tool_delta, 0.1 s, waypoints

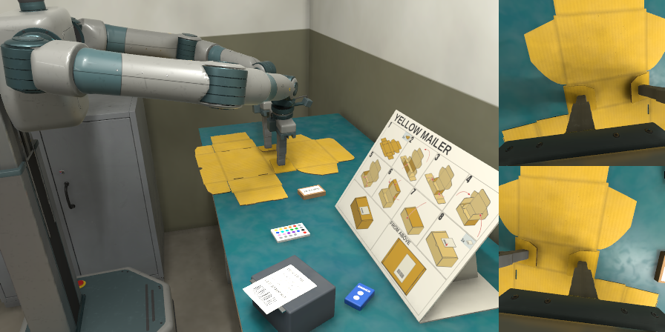R 76 586 1235, -3 99 13, 23 13 -96, 0. L 40 592 1390, 3 99 -14, 23 -14 -96, 0. Base. Camera 612, -2 44 90, 100 5 0

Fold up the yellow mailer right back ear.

R500500512501500500500 L500499506501501500500 B500500500
